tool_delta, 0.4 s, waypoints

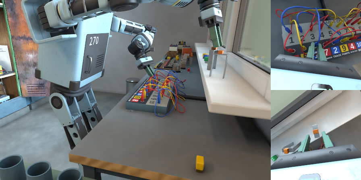R 304 52 710, 27 94 -20, -57 -2 -82, 41. L 109 271 1065, 51 76 -39, -62 2 -78, 11. Base. Camera 347, 1 32 95, 100 -2 0

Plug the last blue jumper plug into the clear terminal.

L492500508500501500489
